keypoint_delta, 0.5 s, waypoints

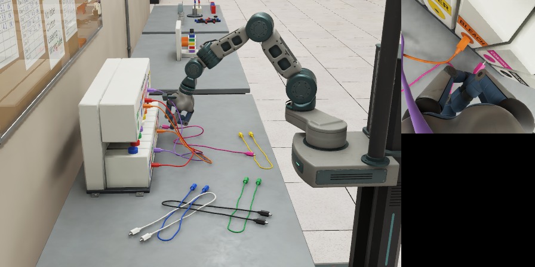R -118 745 1945, -36 93 2, 6 0 100, 0, tips 0 5 148, -23 0 94, 0 20 156, 16 0 121. Base. Camera 789, 0 37 93, 100 1 0

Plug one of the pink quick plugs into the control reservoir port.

R493496501506502501507502501t500501500i499500504m500486493r509500483 B500500500
